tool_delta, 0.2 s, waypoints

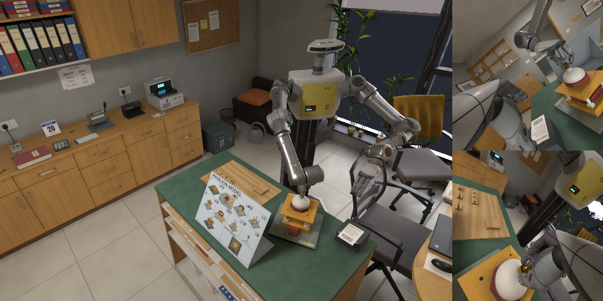R 336 963 1024, 0 100 0, 13 0 99, 15, tips 15 32 134, 26 65 135, 7 62 136, -11 43 71. L 604 951 1012, -29 91 -30, 62 42 66, 104, tips 9 10 133, 25 -112 135, 6 -113 135, -11 -113 131. Base. Camera 1183, -3 56 83, 100 5 0

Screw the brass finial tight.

R499500500500500526485t500505499i500498500m499499499r500500497 L500500500t500500500i500500500m500500500 B500500500
